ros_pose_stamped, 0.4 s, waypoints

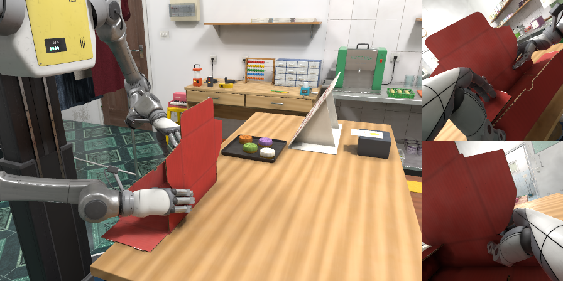R 545 -76 902, 17 87 -46, 96 -5 26, 0, tips 21 60 128, 24 73 135, 7 69 135, -12 66 131. L 419 98 929, 34 -20 -92, -84 38 -40, 63, tips 12 -11 134, 25 -90 135, 7 -90 135, -11 -85 132. Base. Camera 944 -759 1366, -39 85 -35, 91 41 -1
right_pose: {position: {x: 0.5446, y: -0.0758, z: 0.9017}, orientation: {x: -0.571, y: -0.635, z: -0.446, w: 0.270}}
right_gripper: {position: 0.0000}
right_thumb: {thumb_x: 0.0207, thumb_y: 0.0598, thumb_z: 0.1276}
right_index: {index_x: 0.0241, index_y: 0.0727, index_z: 0.1353}
right_middle: {middle_x: 0.0067, middle_y: 0.0695, middle_z: 0.1348}
right_ring: {ring_x: -0.0117, ring_y: 0.0664, ring_z: 0.1313}
left_pose: {position: {x: 0.4189, y: 0.0984, z: 0.9292}, orientation: {x: -0.527, y: 0.825, z: -0.182, w: 0.092}}
left_gripper: {position: 0.0626}
left_thumb: {thumb_x: 0.0121, thumb_y: -0.0108, thumb_z: 0.1337}
left_index: {index_x: 0.0252, index_y: -0.0895, index_z: 0.1351}
left_middle: {middle_x: 0.0066, middle_y: -0.0898, middle_z: 0.1350}
left_ring: {ring_x: -0.0113, ring_y: -0.0845, ring_z: 0.1316}
base: {forward: 0.0000, left: 0.0000, turn_left: 0.000}

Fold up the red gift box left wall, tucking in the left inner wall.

right_pose: {position: {x: 0.5417, y: -0.0751, z: 0.8938}, orientation: {x: -0.576, y: -0.632, z: -0.439, w: 0.277}}
right_thumb: {thumb_x: 0.0217, thumb_y: 0.0748, thumb_z: 0.1184}
right_index: {index_x: 0.0223, index_y: 0.0526, index_z: 0.1288}
right_middle: {middle_x: 0.0059, middle_y: 0.0591, middle_z: 0.1308}
right_ring: {ring_x: -0.0114, ring_y: 0.0616, ring_z: 0.1297}
left_pose: {position: {x: 0.4146, y: 0.1030, z: 0.9192}, orientation: {x: -0.437, y: 0.889, z: -0.113, w: 0.078}}
left_gripper: {position: 0.0602}
left_thumb: {thumb_x: 0.0122, thumb_y: -0.0121, thumb_z: 0.1343}
left_index: {index_x: 0.0245, index_y: -0.0896, index_z: 0.1353}
left_middle: {middle_x: 0.0069, middle_y: -0.0880, middle_z: 0.1352}
left_ring: {ring_x: -0.0113, ring_y: -0.0835, ring_z: 0.1316}
base: {forward: 0.0003, left: 0.0000, turn_left: 0.000}
